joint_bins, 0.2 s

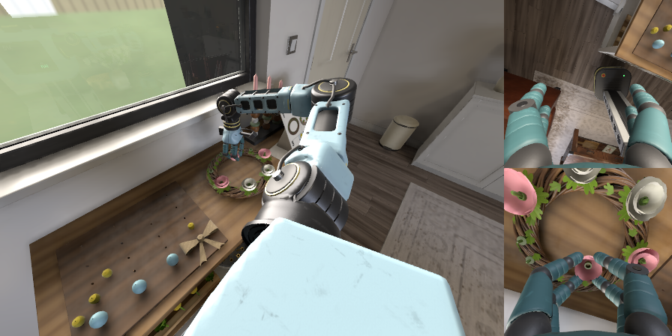R joints 43 101 -55 98 -83 77 83, 360 -544 113, 0 1 -100, -9 100 1, 13, tips 19 -14 129, 19 15 130, -19 14 129, -19 -15 130. L joints 119 81 -92 126 -70 108 -42, 345 306 283, 0 0 -100, 0 -100 0, 112, tips 19 66 131, 19 -66 131, -19 -66 131, -19 66 131. Torso joints 699. Base. Head -67 45. Camera 84 -75 582, 27 -65 -71, -92 -39 0

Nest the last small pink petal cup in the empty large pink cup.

138 134 110 106 136 125 108 1 128 128 128 128 128 128 129 129 129 129 128 128 128 128 128 128 128 128 128 255 128 128 128 128 128 128 128 128 128 128 128 128 128 128 128 128 128 128
